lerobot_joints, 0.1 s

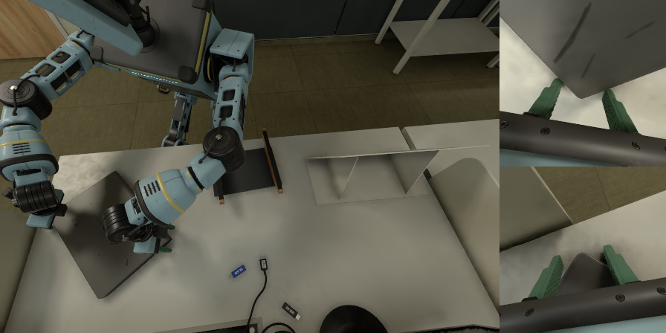R joints 129 11 -105 56 76 -93 -60, 685 -184 19, 12 -44 -89, -96 -28 0, 60. L joints 130 20 -103 63 91 -95 149, 640 209 16, -9 25 -96, -96 -29 2, 60. Torso joints 252. Base. Camera 711 484 774, -46 -12 -88, -29 96 2
{"right_j1.pos": 128.8, "right_j2.pos": 10.6, "right_j3.pos": -104.5, "right_j4.pos": 56.5, "right_j5.pos": 76.3, "right_j6.pos": -93.1, "right_j7.pos": -60.1, "right_grip.pos": 55, "left_j1.pos": 129.9, "left_j2.pos": 19.9, "left_j3.pos": -103.3, "left_j4.pos": 63.0, "left_j5.pos": 91.3, "left_j6.pos": -94.5, "left_j7.pos": 149.1, "left_grip.pos": 55, "t1.pos": 251.8, "forward.pos": 0.0, "left.pos": 0.0, "turn_left.pos": 0.0}

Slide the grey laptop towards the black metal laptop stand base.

{"right_j1.pos": 128.4, "right_j2.pos": 9.3, "right_j3.pos": -104.3, "right_j4.pos": 56.1, "right_j5.pos": 76.1, "right_j6.pos": -93.5, "right_j7.pos": -59.1, "right_grip.pos": 55, "left_j1.pos": 129.3, "left_j2.pos": 18.0, "left_j3.pos": -103.0, "left_j4.pos": 60.8, "left_j5.pos": 91.2, "left_j6.pos": -94.5, "left_j7.pos": 148.9, "left_grip.pos": 55, "t1.pos": 251.9, "forward.pos": -0.1, "left.pos": -0.1, "turn_left.pos": 0.0}
